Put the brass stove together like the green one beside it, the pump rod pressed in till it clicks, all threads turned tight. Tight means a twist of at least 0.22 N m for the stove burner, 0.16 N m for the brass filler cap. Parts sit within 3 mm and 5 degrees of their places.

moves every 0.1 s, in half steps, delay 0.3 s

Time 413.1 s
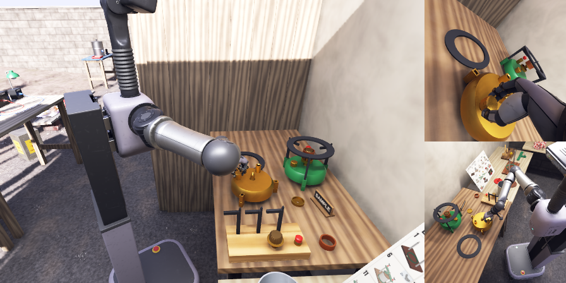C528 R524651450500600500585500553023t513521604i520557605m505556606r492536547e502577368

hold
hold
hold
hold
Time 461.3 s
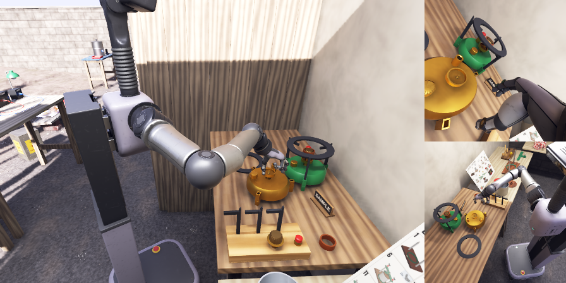C528 R553629423502600498598498519061t512503605i520576605m505575606r492534555e487585356

R478484360500514502500
R480498360500514502500
R481514365500514502500
R483542377500512502500
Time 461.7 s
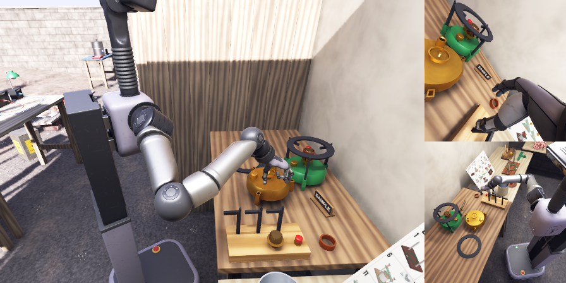C528 R550624400501600499599499512061t512503605i520576605m505575606r492534555e470600352

R485564396500512502500
R490580428500508500500e444498494
R493582457e462476487
R496570481500502500500e477460483
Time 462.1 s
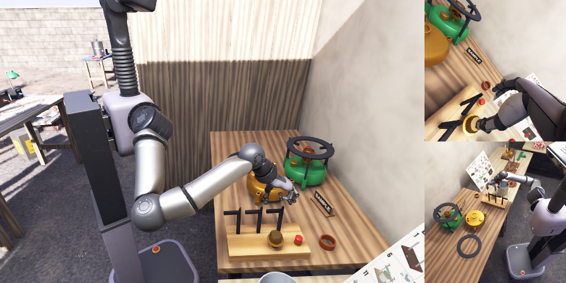C528 R547630379500600500600500505061t512503605i520576605m505575606r492534555e456606351

R497552493e491462486
R500530500
R500514502
hold
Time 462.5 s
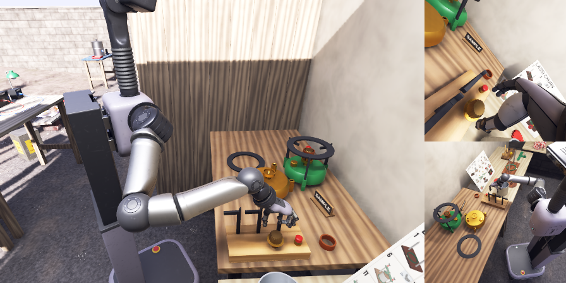C528 R546642373500600500600500503061t512503605i520576605m505575606r492534555e451602349

hold
hold
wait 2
R501500504
R503500505
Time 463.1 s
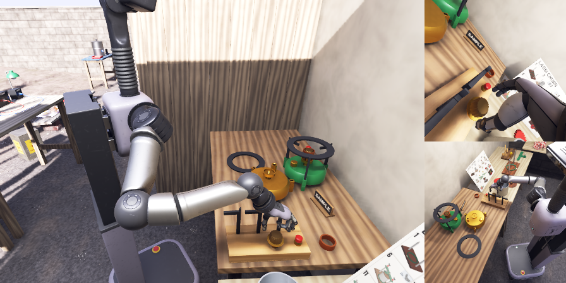C528 R546644373500600500600500503061t512503605i520576605m505575606r492534555e451600349

hold
R502500502
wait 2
R500522500t501503500i500497500m501497500
R502544498t501505500
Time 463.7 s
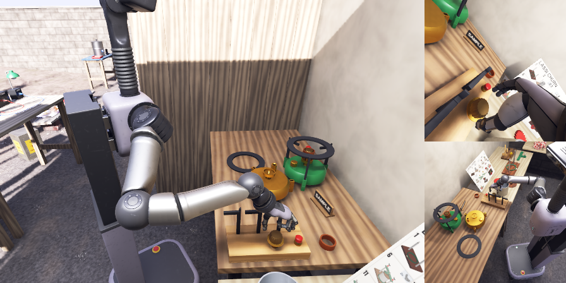C528 R546644373500600500600500503061t512503605i520576605m505575606r492534555e452600349

R502556498t500503500
R502548500t500506500i500497500m500497499
R502530502t499500500i500499500m499500500
Rt500499500
Rt500498500i500501500m500501500
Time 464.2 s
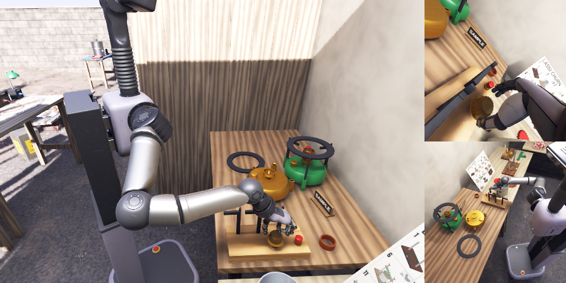C528 R547651373500600500600500503054t513506605i520573605m506573606r492534555e452601349

R500500502
hold
hold
Rt500504500i500495500m500495500
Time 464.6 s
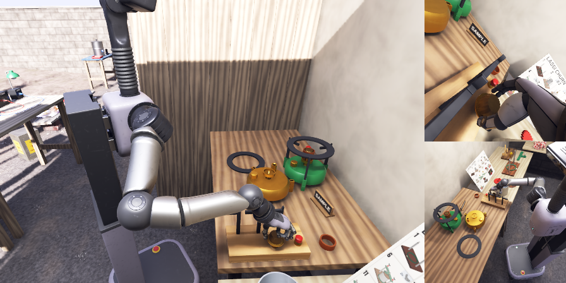C528 R547654373500600500600500503054t512506605i520572605m505572605r492534555e452601349

hold
Rt500504500m500495500
Rt500504500i500495500m500495500
Rt500504500i500495500m500495500
Rt500504500i500495500m500495500
Rt500504500i500495500m500495500
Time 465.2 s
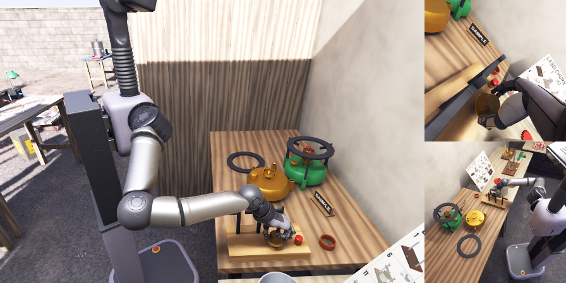C528 R547654373500600500600500503045t512510605i520568605m505568605r492534555e452601349

Rt500504500i500495500m500495500
Rt500501500i500499500m500499500
Rt501509499i499497499m500497499r500500499
Rt501517496i499493498m500494497r500500497
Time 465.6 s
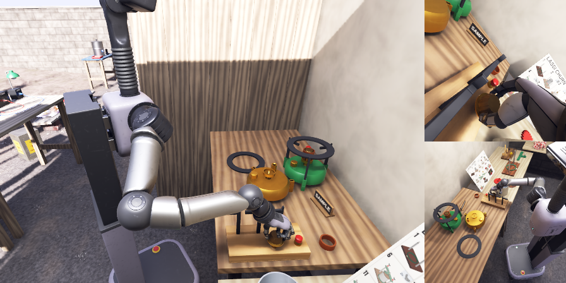C528 R547654373500600500600500503037t513513605i520562606m505562606r492534555e452601349

Rt502523495i499490498m500490497
Ri499490498
Rt501522495i499488498m499489497r500500498
Rr500500498
Rr500500498
hold
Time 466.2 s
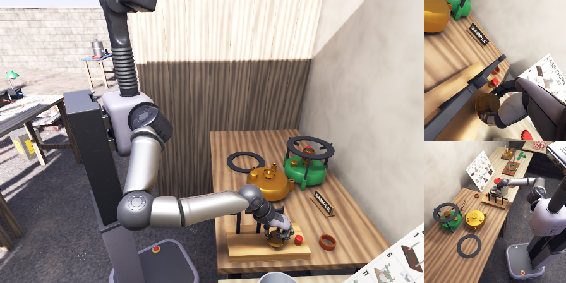C528 R547654373500600500600500503034t513515604i520561605m505562605r492534552e452601349

Rt502519496i499491498m500491498r500500498
R500496502t502515497i499492498m500492498
R500486502r500501498
R500472502r500501498
R500458502t501516497e498498500
R499444504e498498500
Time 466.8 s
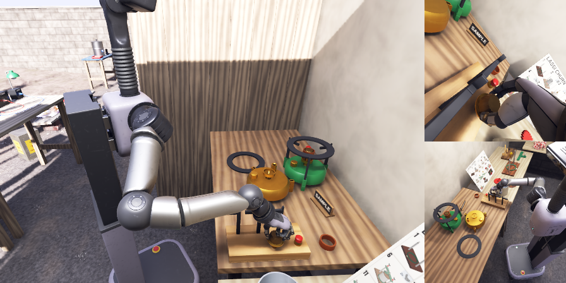C528 R547653373500600500600500503034t513515605i520561605m505561605r492534549e452601349

R499422504t501517496r500501499
R500402508498498500500t501519496i499490498m500491497
R503390523498496500500t501521495m500490497
R504388544500492500500t501522494i498489497m500489496
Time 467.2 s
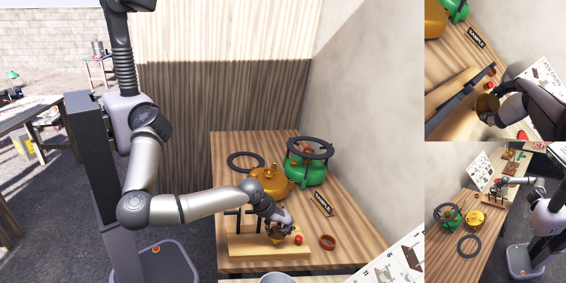C528 R547645373500600500600500503034t513515605i520561605m505561605r492535547e452601349

R508402572500486500500
R511422595500482500500t502522495
R515446614500478500500
R515464624500476500500
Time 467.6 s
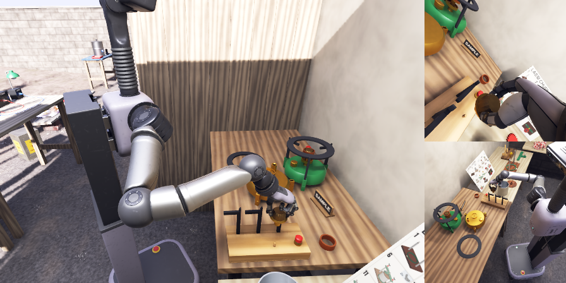C528 R547627378500600500600500507034t512515604i520561605m505561605r492536547e456597348

R516476629500476500500
R516484631500476500500
R516488631500476500500
R514494630500476500500
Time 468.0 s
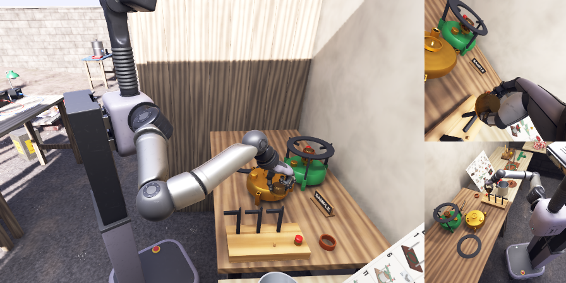C528 R550620398500600500598500520034t512515604i520560605m505561605r492536547e468591349

R514496630500476500500
R516500631500476500500
R516504631500474500500
R514510628500474500500
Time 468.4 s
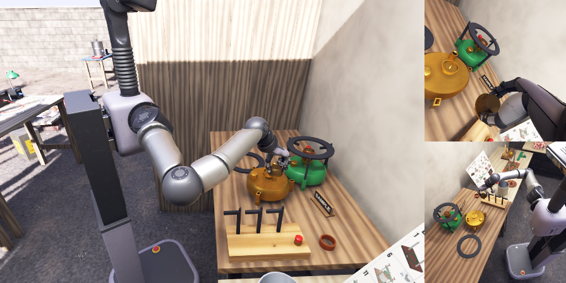C528 R553619420500600499594500533034t512515604i520560605m505561605r492536547e484584354

R513520622500476500500
R512532611500480500500
R508548582502486498500
R503558550502490498500
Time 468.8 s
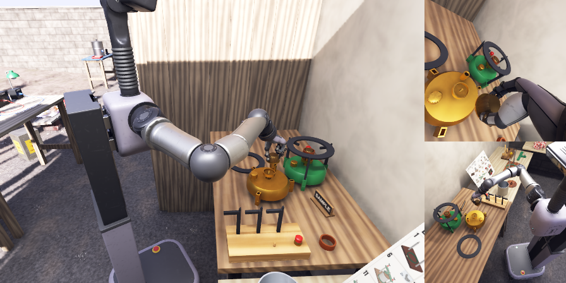C528 R556621441500600499588501547034t512515604i520560605m505561605r492536547e498574364

R499556520
R499542506
R498526502
R498512502500500500500
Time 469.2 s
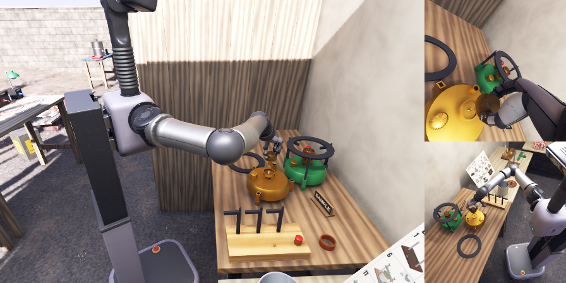C528 R557630452500600500585500553034t512515604i520560605m505561605r492536547e505572372

hold
hold
hold
hold
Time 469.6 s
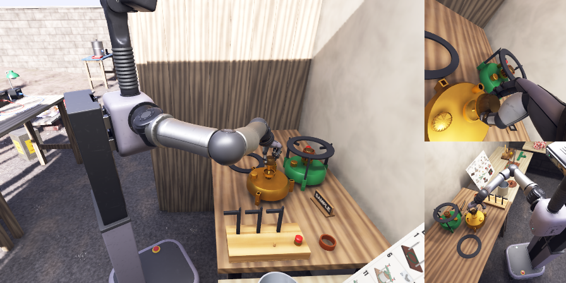C528 R557633452500600500585500553034t512515604i520560605m505561605r492536547e506572373

hold
hold
R496496501
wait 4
R500500500
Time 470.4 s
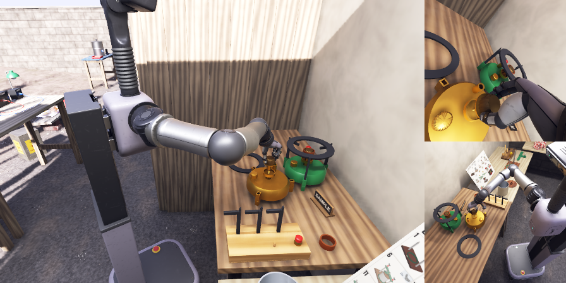C528 R557633452500600500585500553034t512515604i520560605m505561605r492536547e506572373

R500502500
R502504500
R502506502
R500508502
R498510502
R498510500
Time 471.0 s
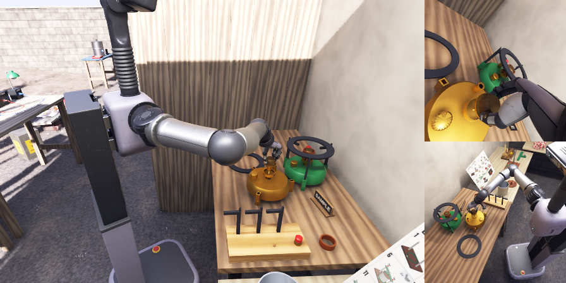C528 R557634452500600500585500553034t512515604i520560605m505561605r492536547e506572373

R498510500
R498510502
R498512502
R498512502
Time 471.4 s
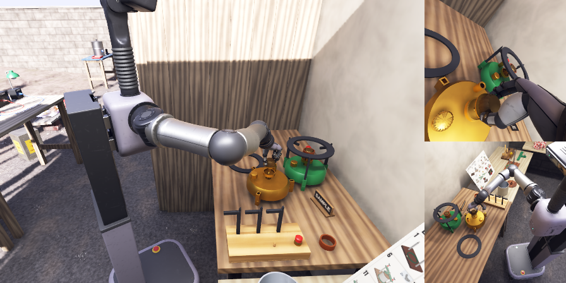C528 R557636452500600500585500553034t512515604i520560605m505561605r492536547e506573373

R498512502
hold
R498496502
R498496500
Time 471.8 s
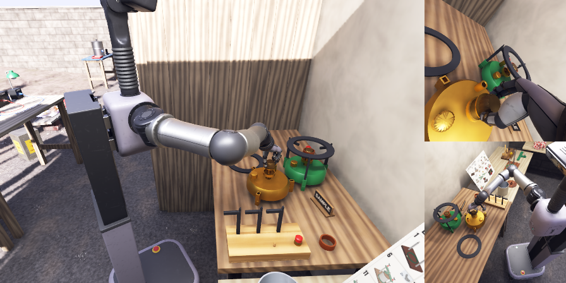C528 R557638452500600500585500553034t512515605i520561605m505561605r492536547e506573374

hold
hold
hold
hold
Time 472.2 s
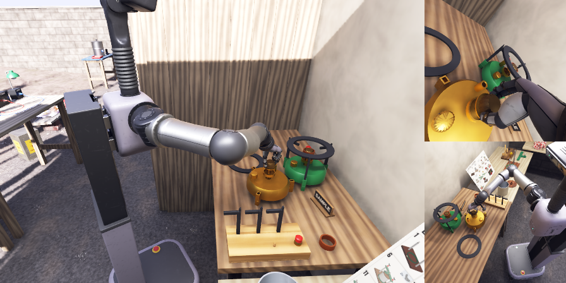C528 R557638452500600500585500553034t512515605i520561605m505561605r492536547e506573374

R496498499500544500500
R496498499500588500500
R496498499500624498500
R498498500500636498500
R496498499500642498500e548494603
R496498499498644498500
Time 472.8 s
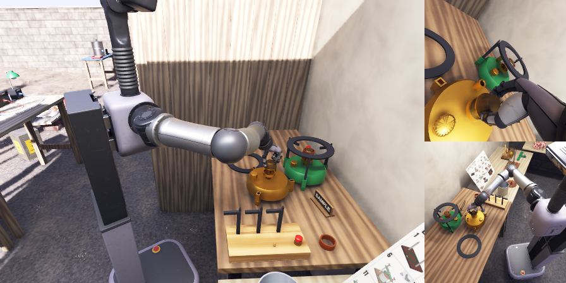C528 R557638452499600500596501527034t512516605i520561605m505562605r492536547e510571379

R496498499498642498500
R496498499498640498500
R496498499498640500500
R494500499498640500500e512500599
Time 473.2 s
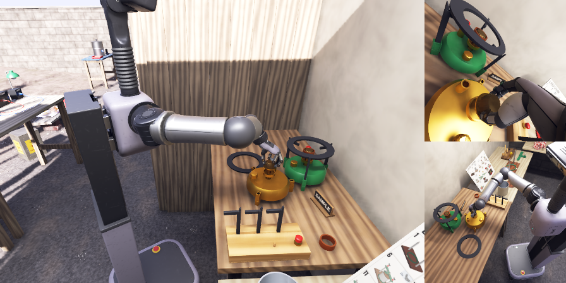C528 R558638451499600501586501448034t513515605i520561605m505562605r492536547e517570396

R494500499498642500500e503480597
R494498499498642500500e499484588
R496498499500642498500e498496573
R496498501500640498500
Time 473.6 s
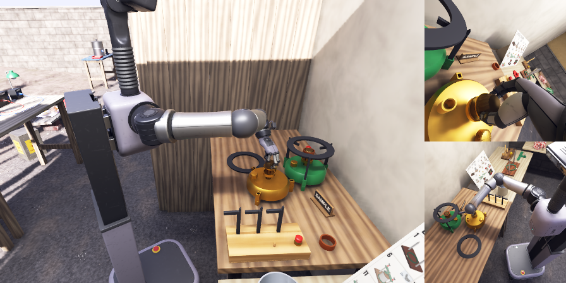C528 R557638451500600500521500402034t513515605i520561605m505561605r492536547e520571413

R496498501500640498500
R496498501500640500500
R496498501500640500500
R496498501500640500500
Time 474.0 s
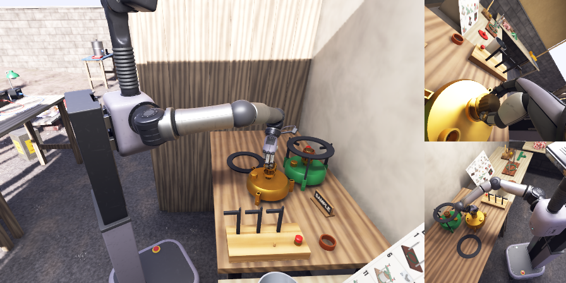C528 R557638451500600500442500418034t513515605i520561605m505561605r492536547e520572423

R496498501500642500500
R496498501500642500500
R498498502500642500500
R498498502500642500500t501522494i499490498
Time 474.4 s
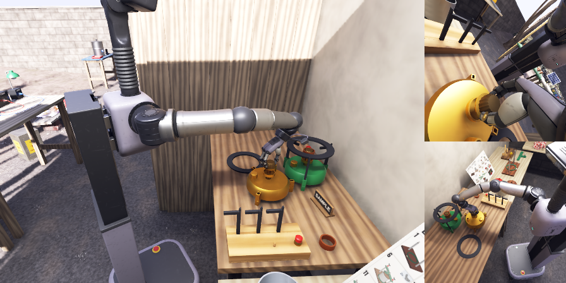C528 R557638451501600500401501486034t513515605i520561605m505561605r492536547e520576417

R498498502502642500500
R498498500502642500500
R498498500502642500500
R498498500500638498500e450486396
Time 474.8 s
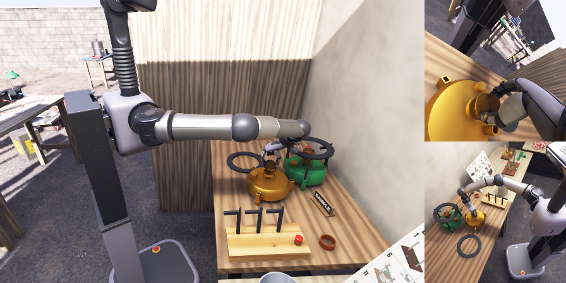C528 R557638452501600499422501563034t512515605i520561605m505561605r492536547e518573397

R498498502502610498500
R498498502502574498500
R498498502502538498500
R498498502500516498500t504521495i499489498
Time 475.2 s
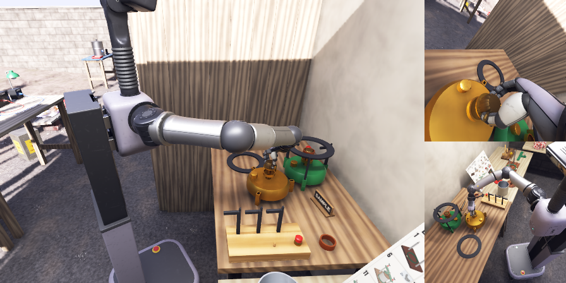C528 R557638452500600498492502600033t511516604i520561605m505562605r492536547e510571380

hold
hold
hold
hold
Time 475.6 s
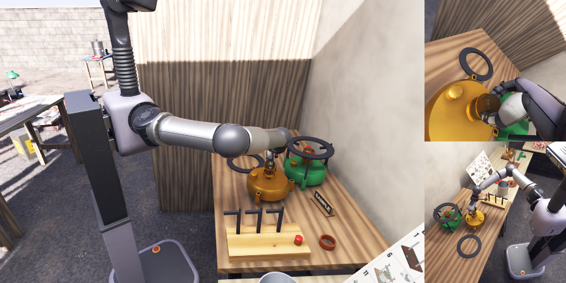C528 R557638452500600500516500599033t511516604i520561605m505562605r492536547e508570377

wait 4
R496500499t502512498i499494499m500493498
Rt500501500i500499500m500499500
Rt500499500i500501500m500501500
Rt500498500i500503500m500503500
Rt500497500i500504500m500504500
Rt501495500i500506500m500505500r500499502
Rt501496500m500504500r500499504
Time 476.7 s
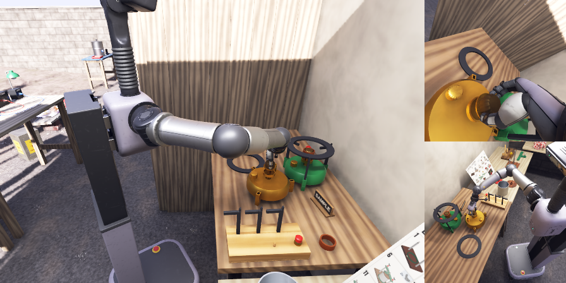C528 R557638452500600500516500599037t511514604i521563606m505564605r492536547e508570377

Rt501498500i499502500m500501500r500499505
R500498502500482500500t501500500r500499505
R500498502498440500500r500499504
R500500502498402500500r500499504
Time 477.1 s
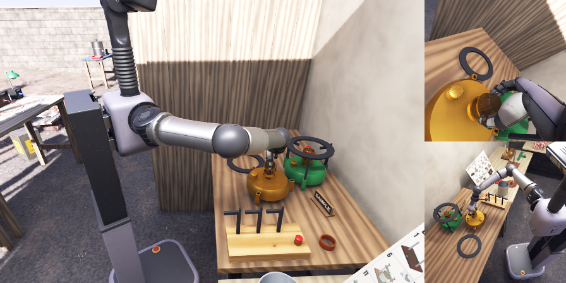C528 R557638451500600500516500599046t512510604i520568606m505569605r492535550e508570377

R499498504500376500500
R497498503502368500500
R497496503502366500500
R495496503502366502500
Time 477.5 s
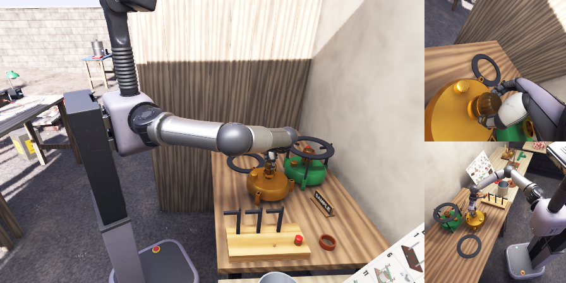C528 R557639451500600498472502596045t512510604i520568606m505568605r492534555e513572384

R496498501500366502500
R496498501500366502500
R496498499498366500500
R496498499498366500500
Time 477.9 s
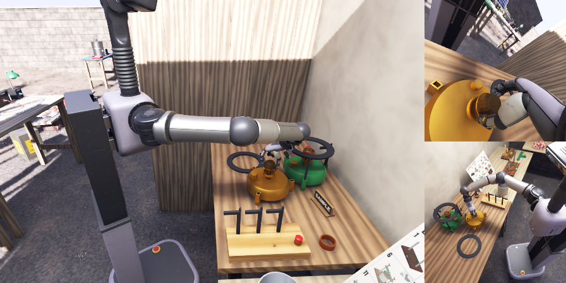C528 R557638451500600500413500549045t512510604i520568606m505568605r492534555e519575404

R498496500498366500500
R498496500498366500500
R500496500498366500500
R498498500500366500500
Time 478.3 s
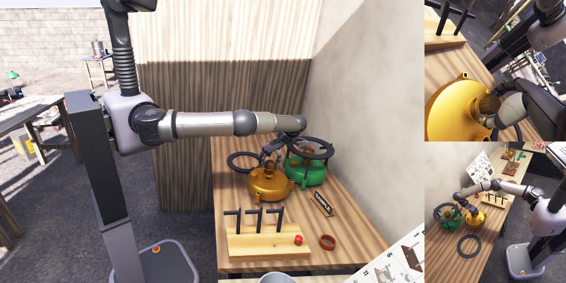C528 R557639451500600500404500474045t512510604i520568606m505568605r492534555e520576421

R498498500500368500500
R498498500500368500500
R498496500498368500500
R498496502500368500500
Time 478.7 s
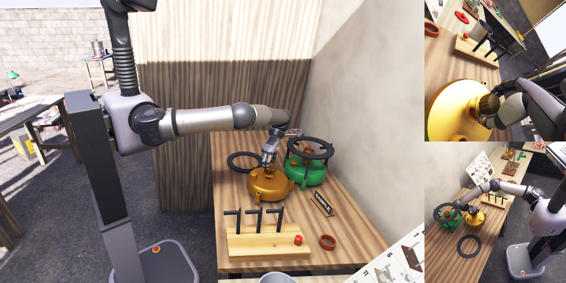C528 R557639451500600500450500414045t512510604i520568606m505568605r492534555e520571422

R498496502500366500500
R496498501500366500500
R496498501498366500500
R495498503498368500500
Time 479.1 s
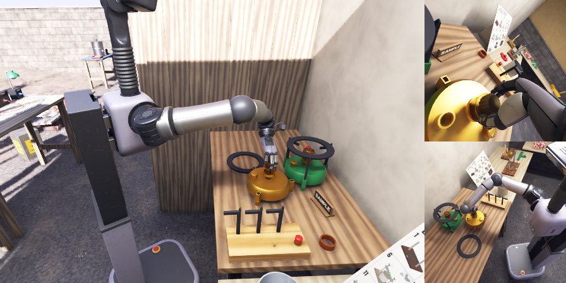C528 R557638451500600500524500403045t512510604i520568606m505568605r492534555e519563414

R495498503500368500500
R495498503500368500500
R495498503500368500500e464516385
R496498501500368500500
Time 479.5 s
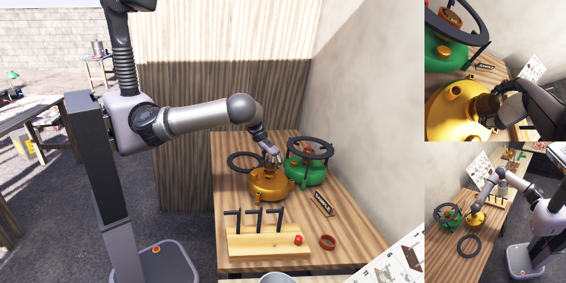C528 R557638451500600500585500448045t512510604i520568606m505568605r492534555e516559400

R498498502500366500500
R500498502500386498500
R499496504501426496500
hold
